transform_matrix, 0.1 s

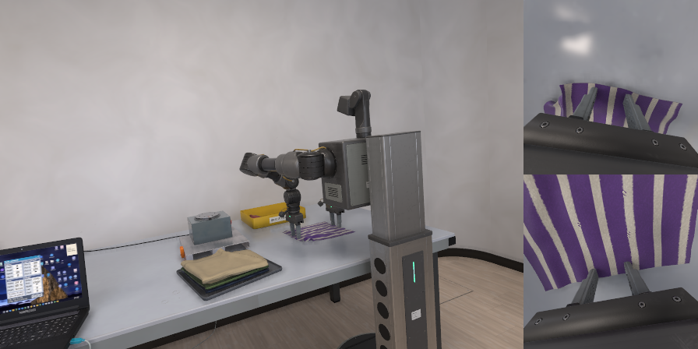R 428 -78 18, 0 0 -100, 100 5 0, 48. L 413 187 17, 0 0 -100, 100 5 0, 48. Base. Camera -1008 878 545, 93 -35 -12, -36 -93 -11
right matrix: -0.052 0.999 0.001 0.428 0.999 0.052 0.002 -0.078 0.002 0.001 -1.000 0.018; gripper: 0.048
left matrix: -0.053 0.999 -0.002 0.413 0.999 0.053 0.003 0.187 0.003 -0.002 -1.000 0.017; gripper: 0.048
base: 0.000 0.000 0.000

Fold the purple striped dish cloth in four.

right matrix: -0.050 0.999 0.002 0.428 0.999 0.050 0.002 -0.078 0.002 0.002 -1.000 0.012
left matrix: -0.061 0.998 0.005 0.413 0.998 0.061 -0.004 0.188 -0.005 0.005 -1.000 0.010
